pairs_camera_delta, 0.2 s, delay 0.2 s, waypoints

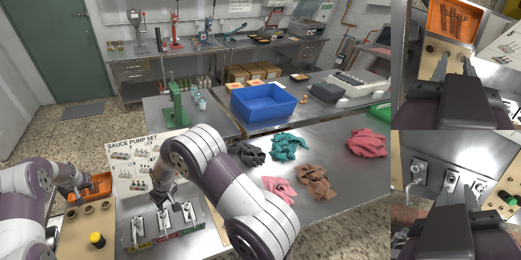R -123 293 733, -8 71 70, 69 -47 55, 39. L -476 254 784, -18 51 84, 91 -24 33, 40. Base. Camera 1701, 0 -76 -65

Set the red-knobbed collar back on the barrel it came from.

R: position x=+100 y=-16 z=+21 rotation rx=-0.5 ry=+4.8 rz=+2.0 grip=+5 | L: position x=+40 y=+57 z=-65 rotation rx=-15.4 ry=+8.7 rz=-2.6 grip=+4 | base forward=+0 left=+0 turn_left=+0.0
